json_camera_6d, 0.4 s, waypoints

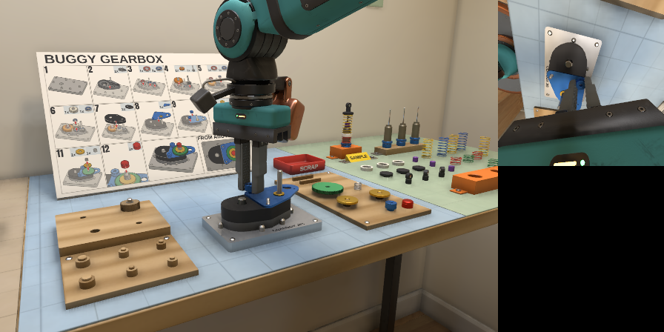R 3 27 598, 0 96 26, -80 -16 57, 16. Camera 1044, 0 -97 -26
{"arm": {"position": [0.003, 0.027, 0.598], "rotation": [-0.594, 0.213, -0.776, -0.804, -0.155, 0.574], "gripper": 0.016}}

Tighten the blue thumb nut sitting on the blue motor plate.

{"arm": {"position": [0.003, 0.026, 0.598], "rotation": [-0.993, -0.023, 0.114, 0.116, -0.260, 0.959], "gripper": 0.000}}
